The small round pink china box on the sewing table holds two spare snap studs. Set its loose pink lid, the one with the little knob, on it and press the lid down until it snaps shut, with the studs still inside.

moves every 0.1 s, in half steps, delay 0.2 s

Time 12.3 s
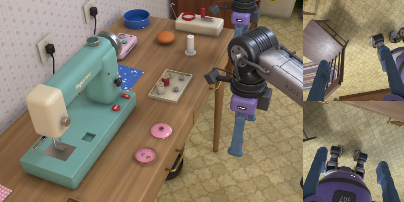C539 R558661510500600500540500591100e606617573 L541652407500600500541500591100e591611346

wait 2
L495504497503498501500
L485512492506494500500
L477522488509488501500
L468530487511486503500e498544488
L461540490515484501500
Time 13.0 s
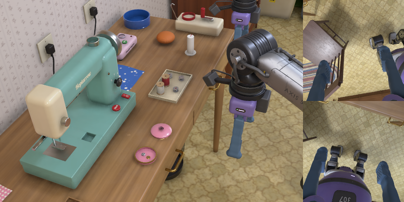C539 R558661510500600500540500591100e606617573 L540653406500600502539498592100e591614345

L456552493516482499500
L449564500516480499500e480578498
L445574512516482499500e470592506
L442584529516484499500e462594519
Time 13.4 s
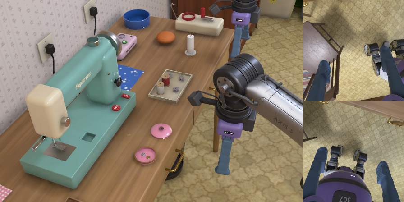C539 R558661510500600500541500591100e606617573 L532662404498599513527488595100e589625343

L442590548514488498500e456588531
L445590569510492499500e449586544
L447588589506496500500e441576559
L451582607504500501500e435562572
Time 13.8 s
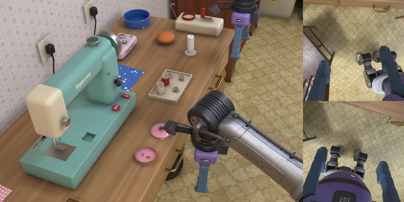C539 R558662510500600500541500591100e606617573 L518683412499597526515474596100e578651350

L456572622500504506500e432550583
L461560631495508510500e433538591
L466546633494512513500e436522594
L471532629490514516500e441510597
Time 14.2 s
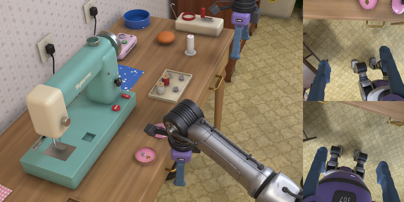C539 R558661510500600500541500591100e606617573 L507700436498596527516473595100e563662368

L476520621487514519500e449498595
L480508614488514521500e455486588
L482500600488514523500e465480579
L486494585490512522500e472476568
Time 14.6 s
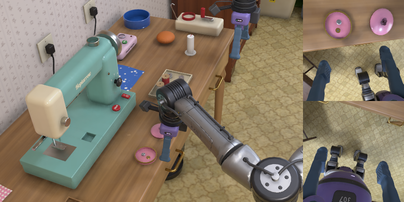C539 R558661510500600500541500591100e606617573 L501706460491597521527482595100e553663385

L489490569492510520500e481482557
L491490549492508515500e485482545
L492492534496506512500
L495494518498504507500
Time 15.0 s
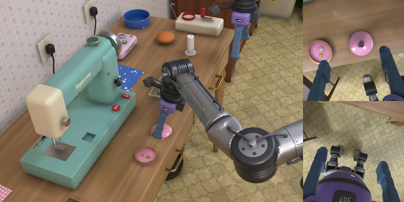C539 R558661510500600500541500591100e606617573 L498705481477596513539497592100e546658403

hold
L500500500
hold
hold
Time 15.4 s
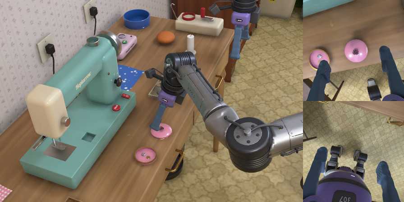C539 R558661510500600500541500591100e606617573 L497704484473596512541500591100e545657405

L492520502500500500486
L484540503
L488550502
L496550501
L499542503
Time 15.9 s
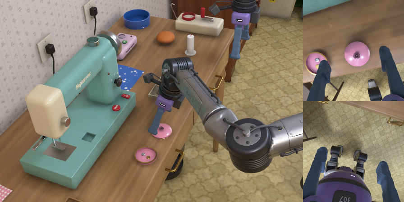C539 R558661510500600500541500591100e606617573 L494711484474596512541500591086e546660407

L498532501
L500522500
L502514499
hold
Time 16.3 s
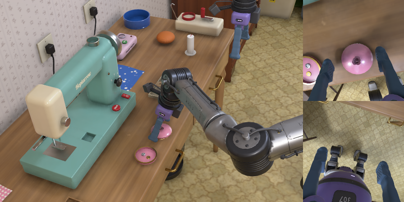C539 R558661510500600500541500591100e606617573 L494719485473596512541500591086e547663407

L500502500
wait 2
L500502500
L500504500
hold
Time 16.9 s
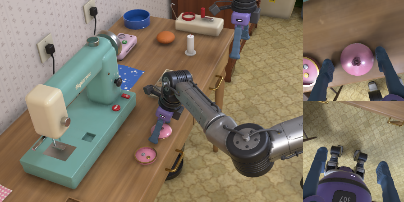C539 R558661510500600500541500591100e606617573 L494720485473596512541500591086e547664407

hold
hold
L500502500
L500504500
L500504500
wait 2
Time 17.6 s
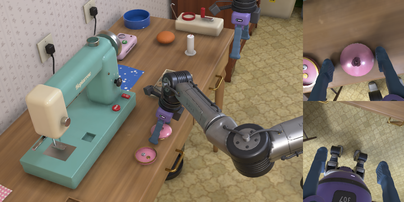C539 R558661510500600500541500591100e606617573 L494720485473596512541500591086e547664407

L500500500500500500490
L500498500500500500490
L500498500500500500490
L500500500500500500473
hold
L500500500
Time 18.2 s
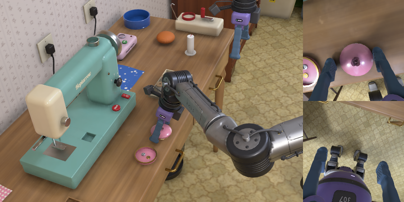C539 R558661510500600500541500591100e606617573 L494720485473596512541500591066e547664407

hold
L497498499
L497484499e497488497
L496466493e493476492
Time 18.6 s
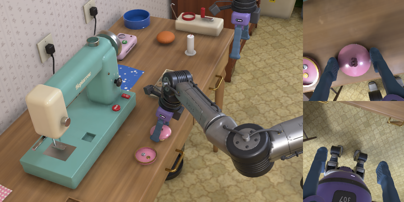C539 R558661510500600500541500591100e606617573 L494720485473596512541500591065e547664407

L490452476e495476478
L479448456e499476465
L469464432
L459484414
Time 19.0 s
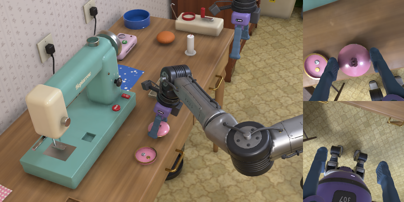C539 R558661510500600500541500591100e606617573 L492711479473596512541500591065e546659403

L463500418
L468508433
L478514452
L486514469
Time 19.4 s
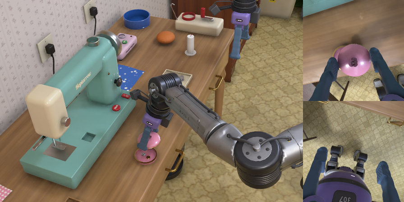C539 R558661510500600500541500591100e606617573 L484710462473596512541500591065e548657392

L493508485
L499502496
L500500500
hold
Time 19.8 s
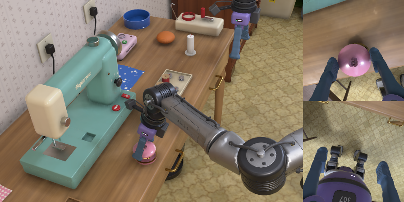C539 R558661510500600500541500591100e606617573 L482712458473596512541500591065e549658390

L501502502
L502510506
L502520508
L502522506
L503518501
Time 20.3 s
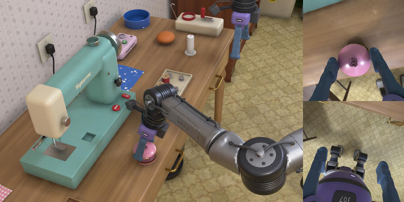C539 R558661510500600500541500591100e606617573 L483713459473596512541500591065e549658391

L502514499
L500510500
L498510501
L498512501
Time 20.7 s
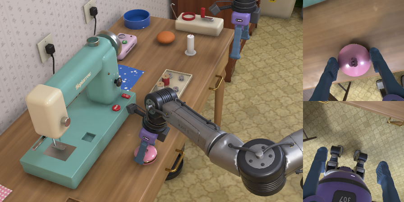C539 R558661510500600500541500591100e606617573 L483717459473596512541500591065e549660392

L498518501
L496524501
L496526501
L498524501
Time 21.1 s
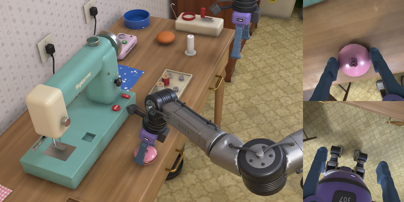C539 R558661510500600500541500591100e606617573 L483718459473595512541500591065e549661392

L500514500
L502504499
L502496499e499490496
L502488499
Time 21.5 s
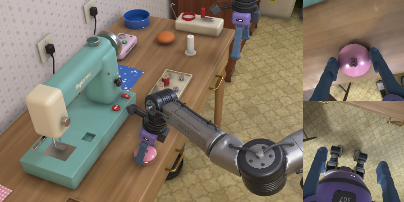C539 R558662510500600500541500591100e606618573 L483718459473595512541500591065e550661392

L500486500
hold
hold
hold
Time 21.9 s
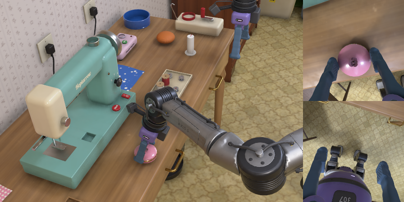C539 R558661510500600500541500591100e606617573 L483716459473596512541500591065e549659391

L500506500
L500514500500500500521
hold
hold
hold
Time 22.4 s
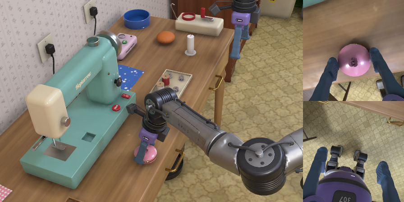C539 R558661510500600500541500591100e606617573 L483718459473596512541500591067e549660392

L500498500
L500482500
L504460499
L511442496
